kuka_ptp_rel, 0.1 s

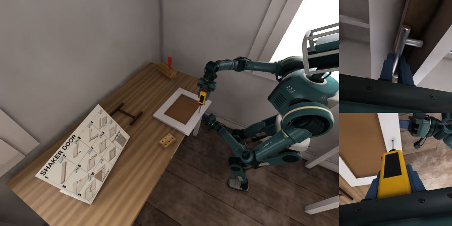R joints 80 6 -66 69 77 -94 -21, 538 38 982, 5 23 -97, -98 18 -1, 42. L joints 28 21 -75 77 -91 -35 41, 525 -12 770, 86 -51 2, -2 1 100, 11. Torso joints 372. Base. Camera 509 856 1719, 20 -63 -75, -95 -32 2

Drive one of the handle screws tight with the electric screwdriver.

R: GRIP(31.9)
L: PTP_REL {A1 0.10, A2 -0.04, A3 0.07, A4 -0.05, A5 0.07, A6 0.13, A7 -0.02}
L: GRIP(0.4)
